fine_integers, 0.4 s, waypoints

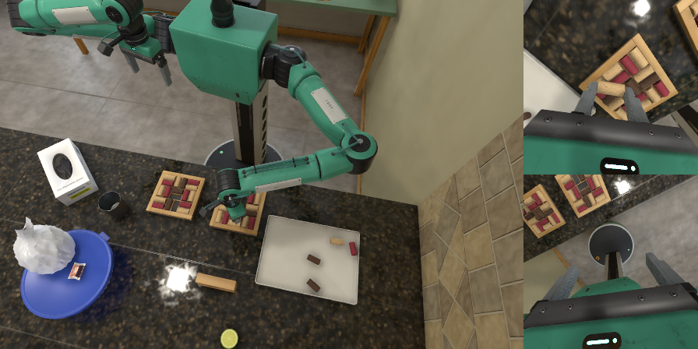R 355 -99 435, 0 0 -100, -10 -99 0, 110. L 563 234 113, 2 0 -100, -68 -74 -1, 44. Base. Camera 886 453 1049, -47 -17 -87, -36 93 0
35524,-9876,43484,31364,-1644,-15,11000,56291,23381,11291,-29228,11385,-226,4409,0,0,0

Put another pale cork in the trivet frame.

35501,-9929,43470,31368,-1643,-21,11000,57256,9073,10693,-26035,17515,-276,3994,16,16,-1
